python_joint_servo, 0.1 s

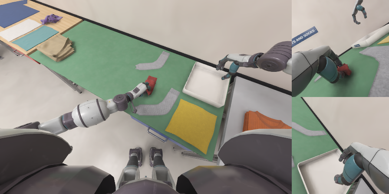R joints 22 94 -31 122 56 -42 47, 534 -480 1026, 1 0 -100, 100 1 1, 55, tips 21 20 153, 30 96 155, 6 96 154. L joints 30 46 -66 116 -33 -22 74, 518 -9 835, 45 -41 -80, -60 53 -61, 8, tips 22 -43 152, 30 -71 154, 6 -73 154. Torso joints 554. Base. Head 0 63. Camera 110 0 1514, 46 0 -89, 0 -100 0
right.servo_j([0.382, 1.649, -0.538, 2.129, 0.970, -0.728, 0.821])
right.gripper.move(0.055)
right.move_thumb(0.021, 0.020, 0.153)
right.move_index(0.030, 0.096, 0.155)
right.move_middle(0.006, 0.096, 0.154)
left.servo_j([0.522, 0.803, -1.148, 2.017, -0.576, -0.386, 1.295])
left.gripper.move(0.008)
left.move_thumb(0.022, -0.043, 0.152)
left.move_index(0.030, -0.071, 0.154)
left.move_middle(0.006, -0.073, 0.154)
torso.move(0.554)
base.move(0.000, 0.000, 0.000)
head.move(0.001, 1.099)

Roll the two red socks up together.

right.servo_j([0.382, 1.647, -0.537, 2.128, 0.970, -0.728, 0.819])
right.gripper.move(0.056)
right.move_middle(0.006, 0.097, 0.154)
left.servo_j([0.666, 0.827, -1.280, 2.052, -0.381, -0.497, 1.210])
left.gripper.move(0.000)
left.move_thumb(0.023, -0.059, 0.147)
left.move_index(0.030, -0.061, 0.151)
left.move_middle(0.006, -0.067, 0.152)
